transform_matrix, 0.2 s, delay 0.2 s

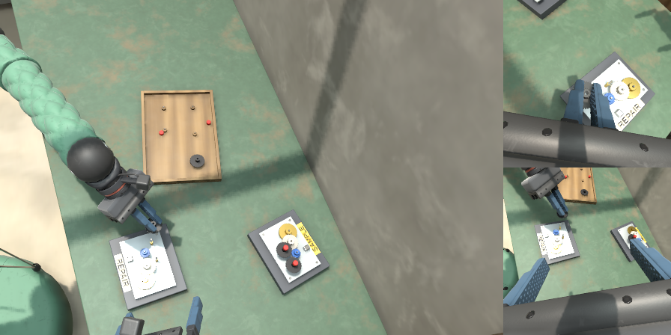R 501 -382 322, 49 56 -67, 87 -30 39, 110. L 577 -166 122, 33 -59 -74, -87 -49 0, 10. Camera 461 -499 1143, 34 31 -89, 85 -50 15
right matrix: -0.017 0.870 0.493 0.501 0.773 -0.301 0.558 -0.382 0.634 0.391 -0.668 0.322; gripper: 0.110
left matrix: 0.356 -0.874 0.330 0.577 -0.645 -0.485 -0.590 -0.166 0.676 -0.003 -0.737 0.122; gripper: 0.010

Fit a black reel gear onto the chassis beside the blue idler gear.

right matrix: -0.017 0.870 0.493 0.501 0.773 -0.302 0.558 -0.382 0.634 0.390 -0.668 0.322
left matrix: 0.343 -0.882 0.323 0.563 -0.650 -0.471 -0.596 -0.182 0.677 -0.005 -0.736 0.100; gripper: 0.000
